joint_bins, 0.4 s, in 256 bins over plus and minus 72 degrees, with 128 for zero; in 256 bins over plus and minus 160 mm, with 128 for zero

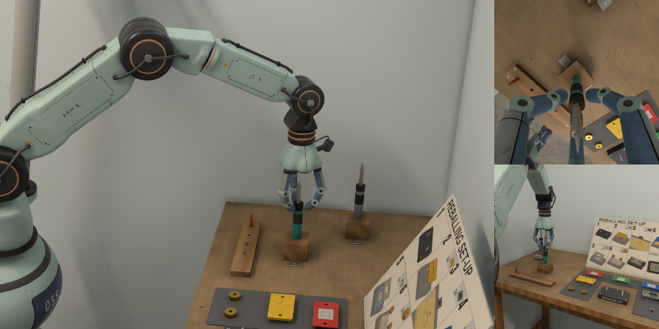R joints -22 38 70 -5 63 92, 550 225 935, 1 0 -100, 36 -93 1, 28, tips 0 -22 146, 20 11 147, -19 11 146. Torso joints 233. Base. Camera 653 -1252 1696, -14 90 -41, 99 16 2

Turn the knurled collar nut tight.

128 128 128 128 128 44 51 128 128 128 128 128 128 128 128 128 128 128 128 128
